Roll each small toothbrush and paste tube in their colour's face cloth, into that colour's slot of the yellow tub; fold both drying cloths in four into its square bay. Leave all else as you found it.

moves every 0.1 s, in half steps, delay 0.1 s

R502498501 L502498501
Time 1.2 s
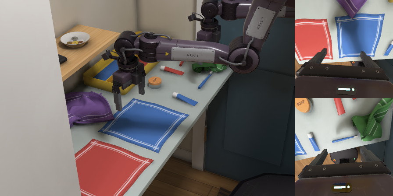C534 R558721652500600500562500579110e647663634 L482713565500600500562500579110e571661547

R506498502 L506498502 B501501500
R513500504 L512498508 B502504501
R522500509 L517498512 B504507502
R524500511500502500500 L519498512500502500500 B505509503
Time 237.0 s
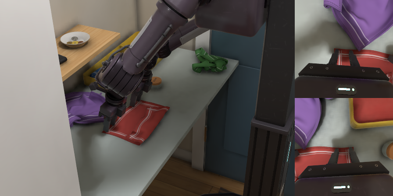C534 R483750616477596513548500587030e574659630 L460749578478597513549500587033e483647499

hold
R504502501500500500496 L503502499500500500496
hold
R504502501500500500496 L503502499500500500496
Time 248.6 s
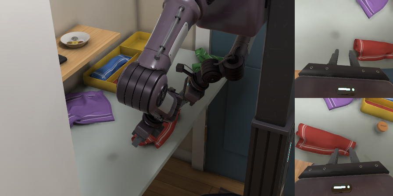C534 R521735590448582525517481597033e600657632 L486731535468589532552488584033e495624449

R485488493501474477540 L451480489494504467500
R483490493501472482540 L453480490492504464500
R485490489501472484540 L459480491494504467500
R485492489499472483528 L465482491495504469500
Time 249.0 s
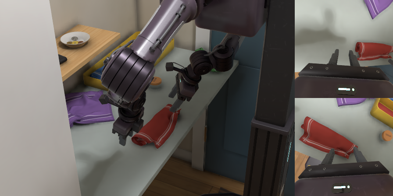C534 R517732588457589517494479598076e598655637 L476727533492595529551479583033e488617450

R487494488498470485500 L473486494495502475500
R488496486500468487500 L480488496496502484500
R485498487500468487500 L490492499499502491500
R485498487498470487500
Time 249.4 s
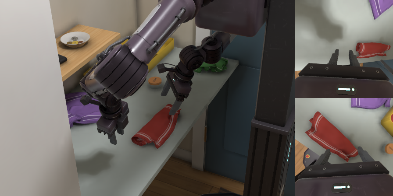C534 R513732585464593507468481593090e599655636 L471725532505596527549474583033e485618452

R486496485498468487500 L502498501
R486496485500468487500
R485498487499468489500
R485500487497468489500
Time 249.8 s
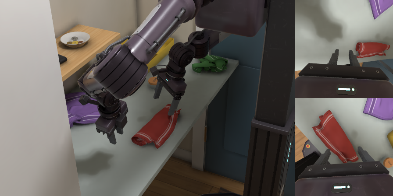C534 R509731582473596499445485582090e599658629 L471725532506596527549474583033e485618452

R485498487498470487500
R487498488500470487500
R487496488499468489500
R487496488499468489500
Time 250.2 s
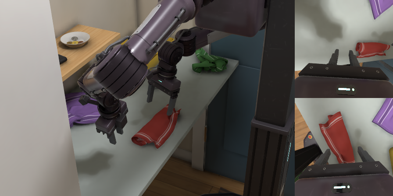C534 R505731579483598493426492567090e596662618 L471725532505596527549474583033e485618452

R489498488499472489500
R488496490499476489500
R492496493499480491500
R495498494500486494500
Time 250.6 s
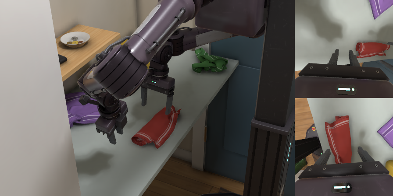C534 R503731577493599490414499551090e590664608 L471725532505596527549474583033e485618452

hold
R502498501500498500500
hold
hold
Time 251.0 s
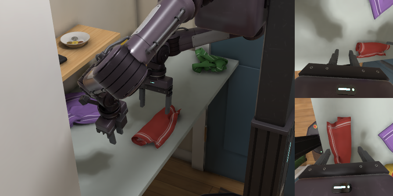C534 R502730577494599489412500548090e588664607 L471725532505596527549474583033e485618452

R501510498
R499524496
R497534495
R499540496
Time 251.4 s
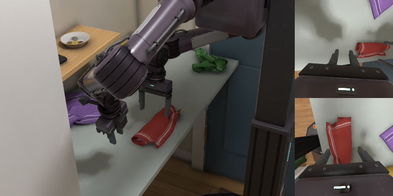C534 R502735576494599490412500548090e586664609 L471725532505596527549474583033e485618452

R500544494
R500544494
R499538496
R501534498
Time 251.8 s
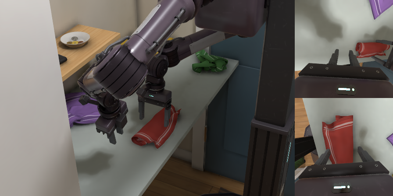C534 R501745575494599490413500548090e582664612 L471725532505596527549474583033e485618452

R501526498
R501518498
R501508498
hold
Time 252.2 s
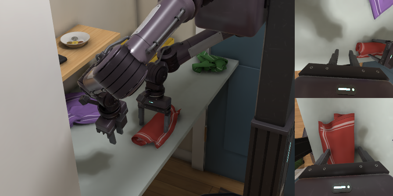C534 R501750574494599490412500548090e580663613 L471725532505596527549474583033e485618452

hold
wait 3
R504498499
hold
hold
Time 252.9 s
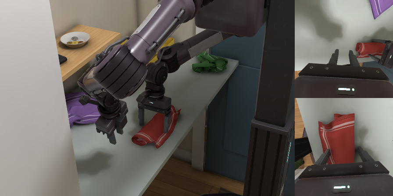C534 R501749574494599489412500548090e580663613 L471725532505596527549474583033e485618452

hold
hold
R502500501500500500497
hold
R502498501500500500496
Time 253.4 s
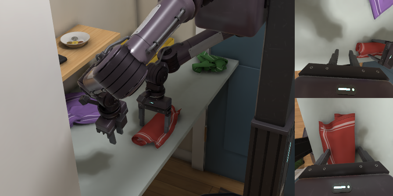C534 R501750574494599490413500548087e580663613 L471725532505596527549474583033e485618452

hold
R502498501500500500497
hold
R502500501499500502497
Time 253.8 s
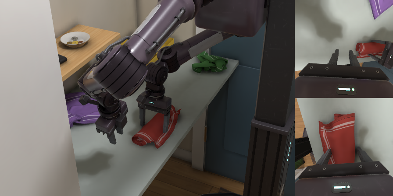C534 R501749574495599490413500548083e580663613 L471725532505596527549474583033e485618452

hold
R504498501500500500497
hold
R502500501500500500497
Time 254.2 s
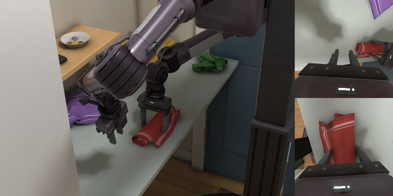C534 R501749574494599489413500548077e581663613 L471725532505596527549474583033e485618452

hold
R502498501500500500497
R502498501
R502498501500500500497
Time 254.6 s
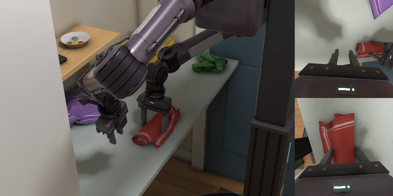C534 R501749574494599490413500548071e580663613 L471725532505596527549474583033e485618452

hold
R502500501500500500497
hold
R503498499499500502497
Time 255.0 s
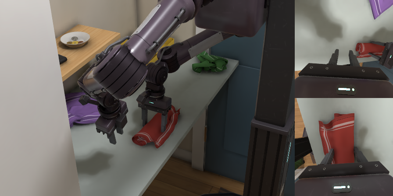C534 R501750574495599490413500548065e580663613 L471725532505596527549474583033e485618452

hold
R502500501500500500497
hold
R501498503500500500497
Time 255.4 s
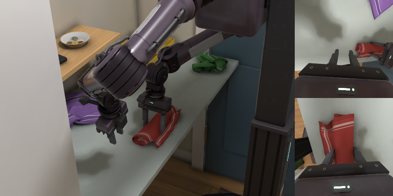C534 R501750574494599489412500548059e580663613 L471725532505596527549474583033e485618452

hold
R504500501500500500497
hold
R502498501500500500497
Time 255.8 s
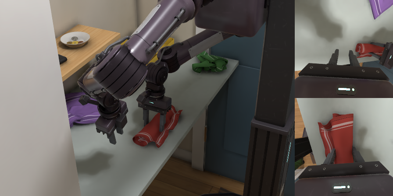C534 R501750574494599490412500548053e580663613 L471725532505596527549474583033e485618452

R502498501
R503498499500500500497
hold
R502500501499500502497
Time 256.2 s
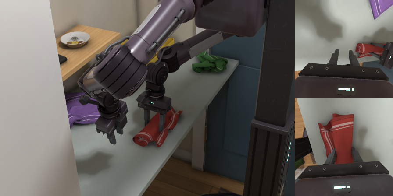C534 R501749574495599490412500548047e580663613 L471725532505596527549474583033e485618452

hold
R502498501500500500497
R499498502
R497500503
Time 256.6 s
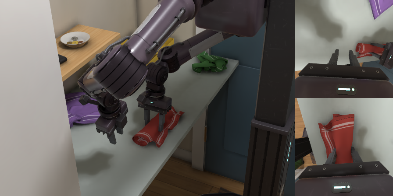C534 R501749574494599490412500548045e580663613 L471725532505596527549474583033e485618452

R496500505
R497498503
R497498503
R495500503
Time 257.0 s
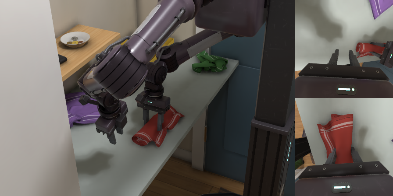C534 R500749575494599489413500548045e579663613 L471725532505596527549474583033e485618452

R497500503
R497500503
hold
hold
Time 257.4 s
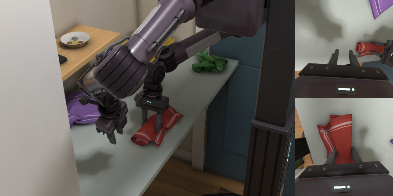C534 R499749575494599489412500548045e579663613 L471725532505596527549474583033e485618452

hold
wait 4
R501480503
R501456504
R501436503
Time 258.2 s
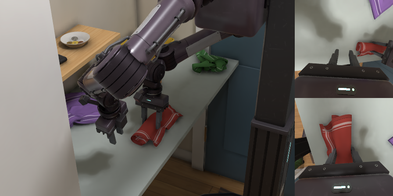C534 R498745576494599489412500548045e580663612 L471725532506596527549474583033e485618452

R503426505
R503424518
R502430534501500503500
R502448553
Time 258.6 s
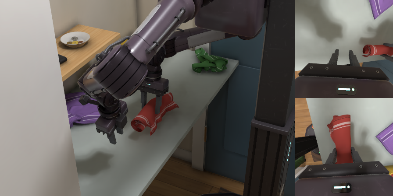C534 R499729579493599490413499548044e586664607 L471725532505596527549474583033e485618452

R504468570503500503500
R506482577
R505490579503500503500
R505492579503500505500
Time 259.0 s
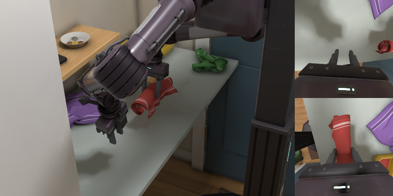C534 R499724596491599491413496548044e589664604 L471725532505596527549474583033e485618452

R504494581503500505500
R504494581
R504492581503500503500
R505492579503500505500
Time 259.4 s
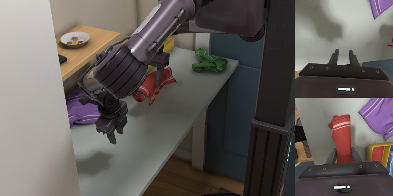C534 R500723614488599493413493548044e589664604 L471725532505596527549474583033e485618452

R502492580503500505500
R502492580503500505500
R502492580503502503500
R501494580503502503500
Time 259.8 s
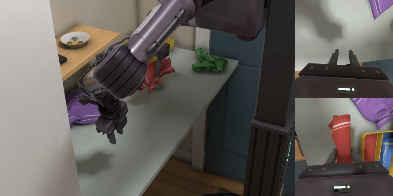C534 R500721631485599495413489548044e585664606 L471725532505596527549474583033e485618452

R492496579503500503500
R481498576503500503500
R467500572501500503500
R457502566
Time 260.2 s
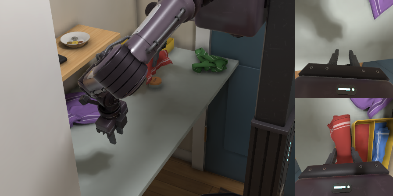C534 R495721648483598496413487548044e578663615 L471725532505596527549474583033e485618452

R451504558
R447504555
R446504552
R449504549
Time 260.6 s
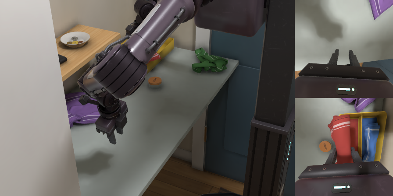C534 R483723661483598496413487548044e567658628 L471725532505596527549474583033e485618452

R457504545
R467502534
R476500522
R490498512
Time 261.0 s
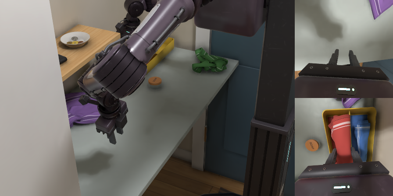C534 R474724668483598496413487548044e559653635 L471725532505596527549474583033e485617452

hold
R503498499
hold
hold
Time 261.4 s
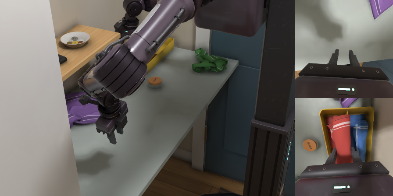C534 R474724669482598496413486548044e559652635 L471725532505596527549474583033e486617452

R502498501
hold
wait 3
R500506500
R497516501499498502500
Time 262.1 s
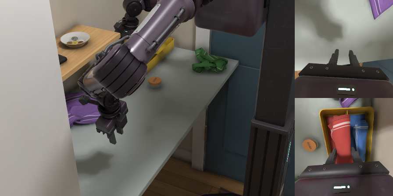C534 R474724669482598496413486548044e559652635 L471725532505596527549474583033e485617452

R495522503499496502500
R492528504500496500500
R492528504500496500500
R495528503502496501500
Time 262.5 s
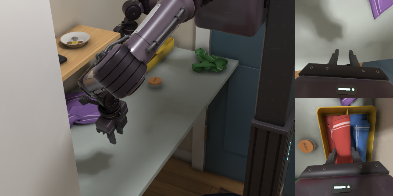C534 R472730670482598495412486546044e556650637 L471725532505596527549474583033e485617452

R500528500502496501500
R506530495
R513526491
R518524489
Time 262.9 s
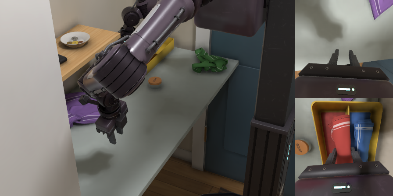C534 R472737669482598496411486544044e555649638 L471725532505596527549474583033e485617452

R519526491
R517528493
R510526495
R508524496
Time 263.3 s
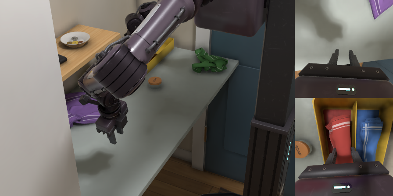C534 R475743668482598496411486544044e556650637 L471725532505596527549474583033e485617452

R505518497
R505512497
R504506499
hold
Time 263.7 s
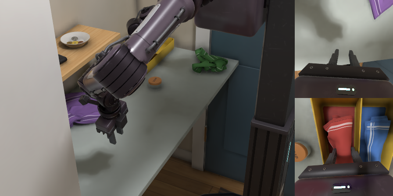C534 R475747667482598496411486544044e555649637 L471725532505596527549474583033e485617452

hold
hold
R504502499500500500514
hold
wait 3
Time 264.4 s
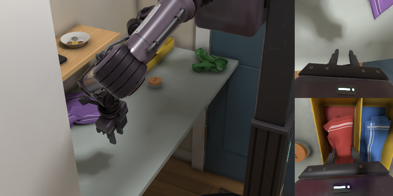C534 R475747667482598496411486544051e554649637 L471725532505596527549474583033e485618452

hold
hold
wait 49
R506476500 L498502520500498506500
R511450499 L495506542499498510500
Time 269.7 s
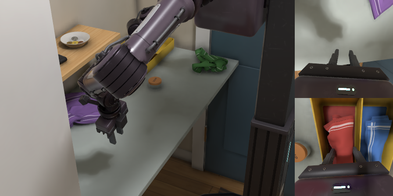C534 R476747667482598496411486544058e556650637 L471725532505596527549474583033e485619453

R515430500 L494510559500498515500
R524422497498502499500 L490512568499496518500
R542430486500512500500e547528469 L490512574498496520500e489548549
R559448472502522501500e560536449 L487510576498498520500
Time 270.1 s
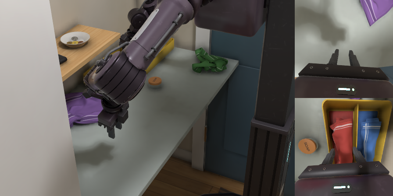C534 R480732667482598496412486546058e567656633 L468728546493596526550481585033e484628461

R570464463502526501500e566534443 L488510574500498521500
R574474458502528501500 L490510574500496521500
R571482453500532500500 L488512574500496521500
R563486450500534500500 L488512574500498521500
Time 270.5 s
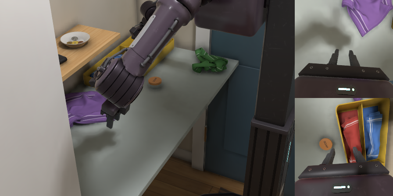C534 R495724658481598502423484562058e583662620 L465731563478594525550489586033e483638473

R552494447501534498500 L488512574499498518500
R539502441498532499500 L486512573499496518500
R531506439498532499500 L484516572501496517500
R528506442498532499500 L485520569502498515500
